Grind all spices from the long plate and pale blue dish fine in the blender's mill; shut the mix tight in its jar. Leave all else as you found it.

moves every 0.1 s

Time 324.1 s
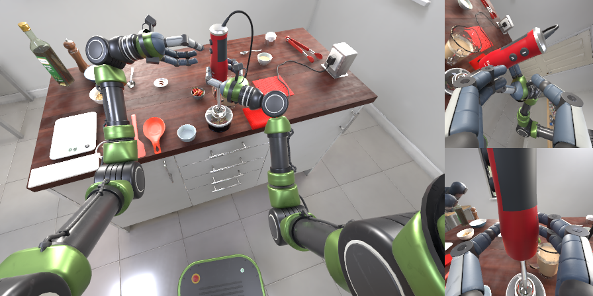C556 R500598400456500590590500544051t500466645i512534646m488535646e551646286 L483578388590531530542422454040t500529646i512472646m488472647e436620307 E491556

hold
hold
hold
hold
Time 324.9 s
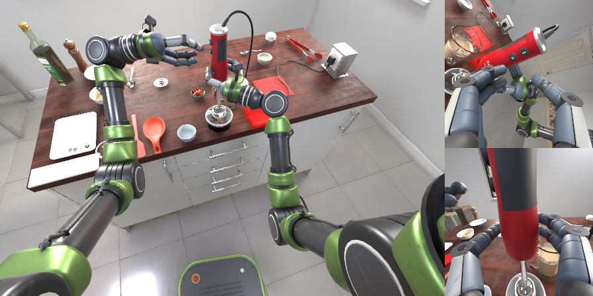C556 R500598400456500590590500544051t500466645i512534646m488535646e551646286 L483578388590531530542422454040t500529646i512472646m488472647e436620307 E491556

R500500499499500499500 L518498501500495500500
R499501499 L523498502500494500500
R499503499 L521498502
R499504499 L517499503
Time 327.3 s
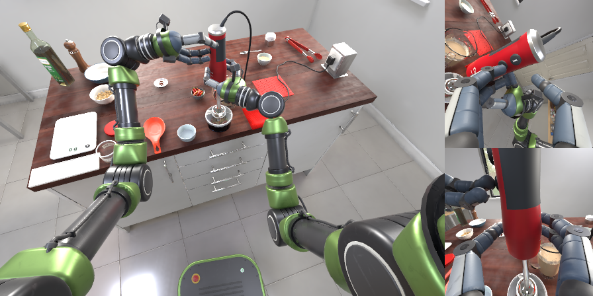C556 R492606399457500590590499543051t500470645i512538647m488539646e544654286 L487585390588531536546422457040t500529646i512472647m488472647e435629306 E491556

R495507497
hold
hold
hold
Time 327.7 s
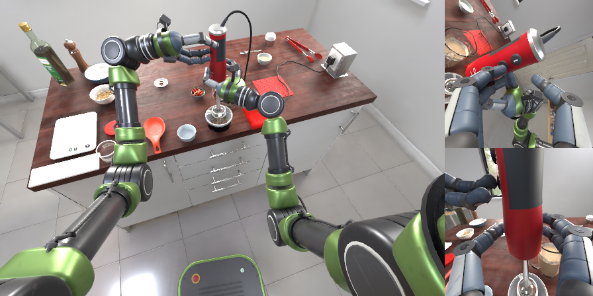C556 R492606399457500590590499543051t500472644i512540647m488540647e544654286 L487585390588531536545422457040t500529646i512472646m488472647e436629306 E491556

hold
R495508497
R494510496 L500500499
hold
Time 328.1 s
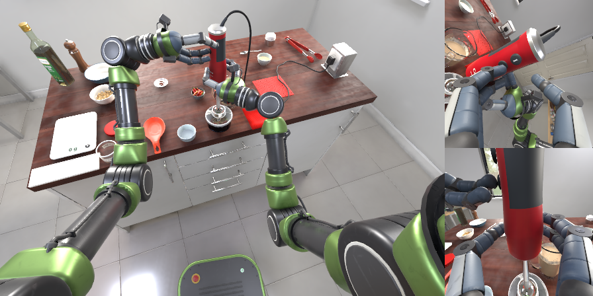C556 R491606399457499590590499543051t500472644i512540647m488541647e544654286 L487585390588531536545422457040t500529646i512472646m488472647e435629306 E491556

hold
hold
Li500501501
hold
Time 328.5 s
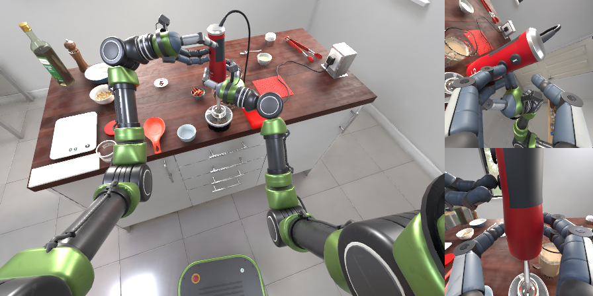C556 R491606399457499590590498543051t500472644i512540647m488541647e544654286 L486585390588531536545422457040t500529646i512472646m488472647e435629306 E491556

hold
hold
hold
hold
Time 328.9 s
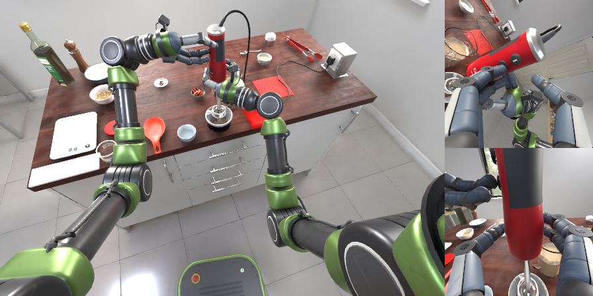C556 R491606399457499590590498543051t500472644i512540647m488541647e544654286 L486585390588531536545422457040t500529646i512472646m488472647e435629306 E491556

hold
hold
hold
hold
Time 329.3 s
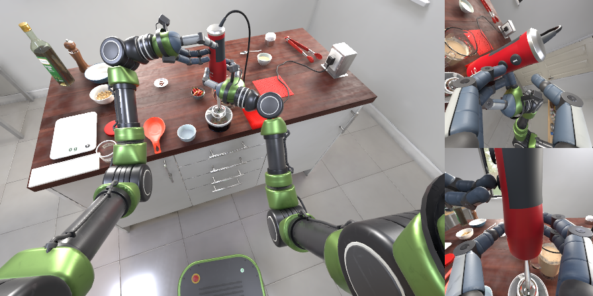C556 R491606399457499590590498543051t500472644i512540647m488541647e544654286 L486585390588531536545422457040t500529646i512472647m488472647e435629306 E491556

hold
hold
hold
hold
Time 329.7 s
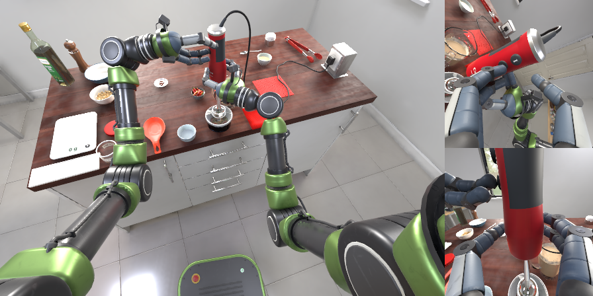C556 R491606399457499590590498543051t500472644i512541647m488541647e544654286 L486585390588531536545422457040t500529646i512472647m488472647e435629306 E491556

hold
Li500501501
hold
hold
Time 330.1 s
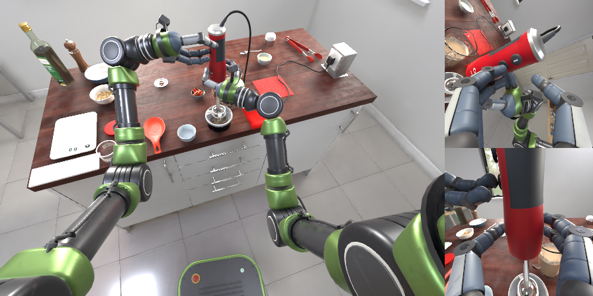C556 R491606399457499590590498543051t500473644i512541647m488541647e544654286 L486585390588531536545422457040t500529646i512472647m488472647e435629306 E491556

hold
hold
R496509497
hold
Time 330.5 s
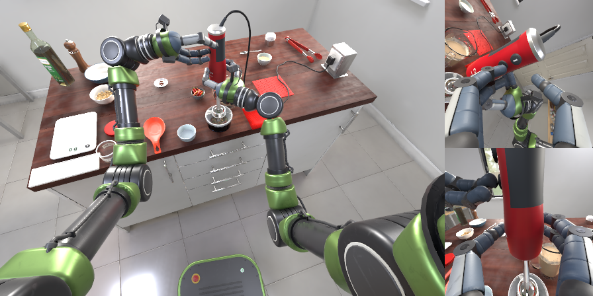C556 R491606399457499590590498543051t500473644i512541647m488541647e544654286 L486585390588531536545422457040t500529646i512472647m488472647e435629306 E491556

hold
hold
hold
hold
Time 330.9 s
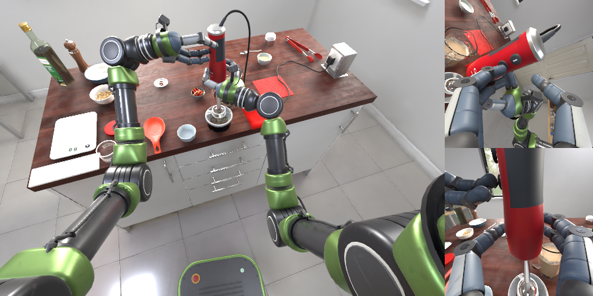C556 R491606399457499590590498543051t500473644i512541647m488541647e544654286 L486585390588531536545422457040t500529646i512472647m488472647e435629306 E491556

hold
hold
hold
Li500499500
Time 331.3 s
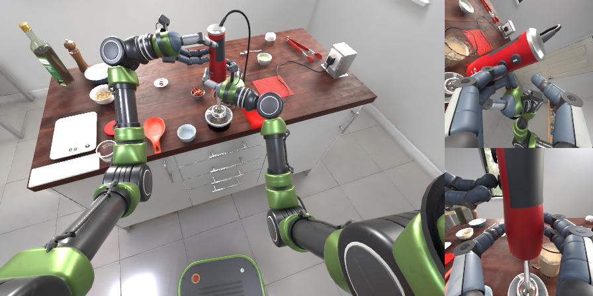C556 R491606399457499590590498543051t500473644i512541647m488541647e544654286 L486585390588531536545422457040t500529646i512472647m488472647e435629306 E491556

hold
hold
hold
Li500500501
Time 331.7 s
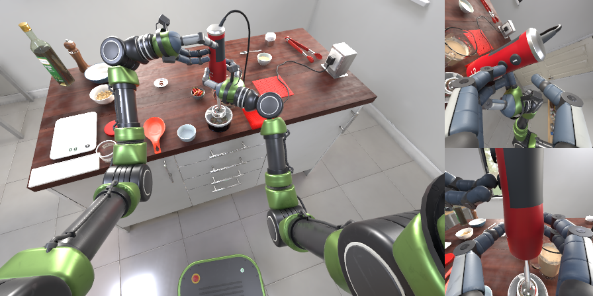C556 R491606399457499590590498543051t500473644i512541647m488541647e544654286 L486585390588531536545422457040t500529646i512471646m488472647e435629306 E491556

hold
hold
hold
hold
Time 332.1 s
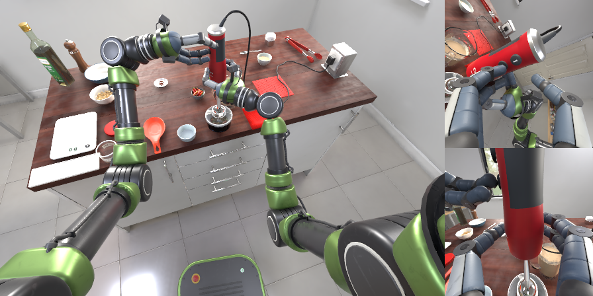C556 R491606399457499590590498543051t500473644i512541647m488541647e544654286 L487585390588531536545422457040t500529646i512472646m488472647e435629306 E491556

hold
hold
Li500500501
hold
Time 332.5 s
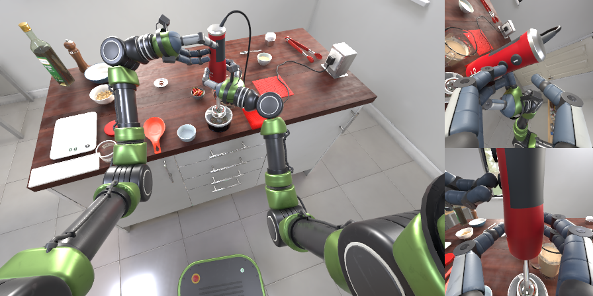C556 R491606399457499590590498543051t500473644i512541647m488541647e544654286 L487585390588531536545422457040t500529646i512472646m488472647e435629306 E491556

hold
hold
hold
hold
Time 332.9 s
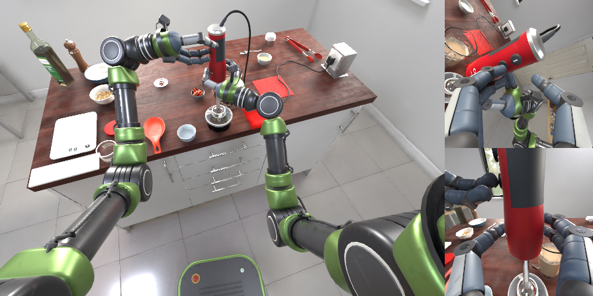C556 R491606399457499590590498543051t500473644i512541647m488541647e544654286 L486585390588531536545422457040t500529646i512472646m488472647e435629306 E491556

hold
Li500500501
hold
hold
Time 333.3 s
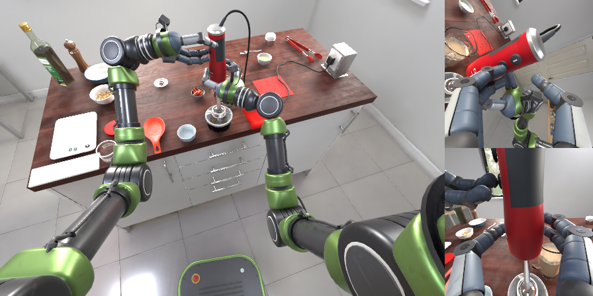C556 R491606399457499590590498543051t500473643i512541647m488541647e544654286 L486585390588531536545422457040t500529646i512472647m488472647e435629306 E491556

hold
hold
hold
hold
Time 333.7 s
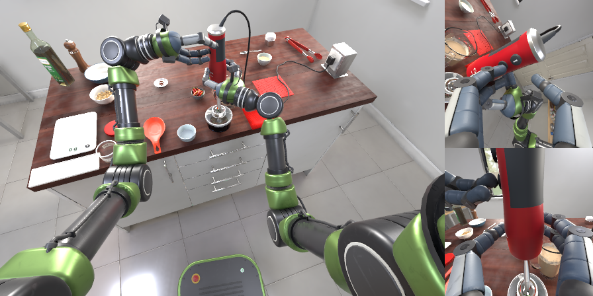C556 R491606399457499590590498543051t500473644i512541647m488541647e544654286 L486585390588531536545422457040t500529646i512472647m488472647e435629306 E491556

hold
hold
hold
hold
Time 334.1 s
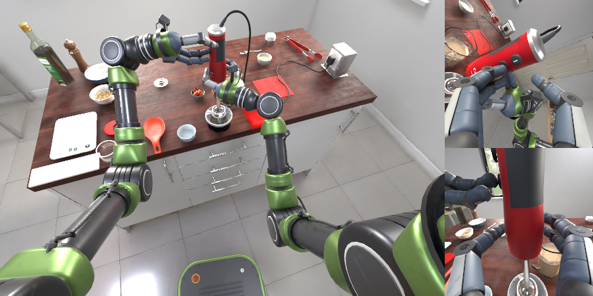C556 R491606399457499590590498543051t500473643i512541647m488541647e544654286 L487585390588531536545422457040t500529646i512472647m488472647e435629306 E491556

Li500500501
hold
hold
hold
